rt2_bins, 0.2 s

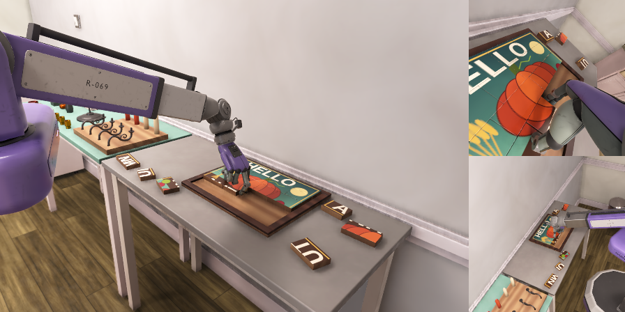R 602 219 761, -7 19 -98, 35 -92 -20, 65, tips 15 7 122, 24 87 123, 6 87 123, -9 31 78, -18 32 70. Base. Camera 230 -632 1258, 36 84 -40, 92 -39 2

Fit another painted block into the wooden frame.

0 128 127 128 128 128 128 77 128 128 128 128 128 128 128 128 128 128 128 128 128 128 128 128 128 128
